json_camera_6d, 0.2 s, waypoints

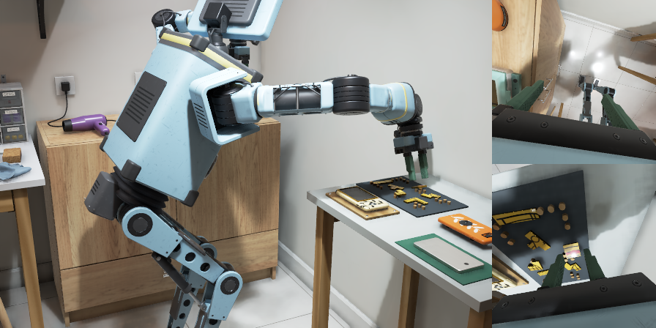R 516 34 1672, 15 99 -1, 90 -14 42, 37. L -30 -337 2172, 0 95 31, 43 28 -86, 110. Base. Camera 590, 0 -95 -31
{"right": {"position": [0.516, 0.034, 1.672], "rotation": [-0.414, 0.075, 0.907, 0.897, -0.136, 0.421], "gripper": 0.037}, "left": {"position": [-0.030, -0.337, 2.172], "rotation": [0.903, -0.130, 0.409, 0.429, 0.279, -0.859], "gripper": 0.110}, "base": [0.000, 0.000, 0.000]}

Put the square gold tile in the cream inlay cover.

{"right": {"position": [0.516, 0.039, 1.669], "rotation": [-0.415, 0.075, 0.907, 0.897, -0.136, 0.421], "gripper": 0.037}, "left": {"position": [-0.030, -0.337, 2.172], "rotation": [0.903, -0.130, 0.409, 0.429, 0.279, -0.859], "gripper": 0.110}, "base": [0.000, 0.000, 0.000]}
